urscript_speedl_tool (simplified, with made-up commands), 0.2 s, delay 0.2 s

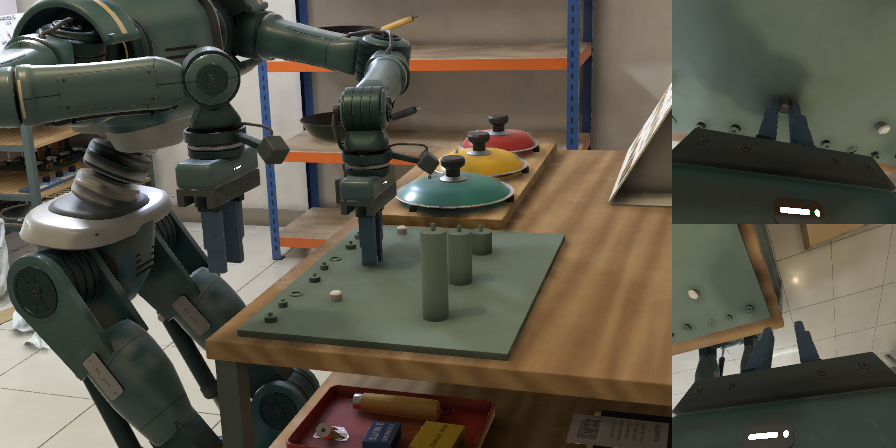R -147 349 1103, 0 100 -1, -39 -1 -92, 30. L 27 439 1361, 0 100 0, -34 0 -94, 16. Base. Camera 461, -2 28 96, 100 6 0

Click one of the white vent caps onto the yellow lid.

right: speedl(in_tool([0.000, 0.000, 0.000, 0.00, 0.00, 0.00]), a=5)
right: rq_move(186)
left: speedl(in_tool([0.003, -0.075, -0.050, 0.00, 0.00, -0.02]), a=5)
left: rq_move(255)
set_base([0.000, 0.000, 0.00])
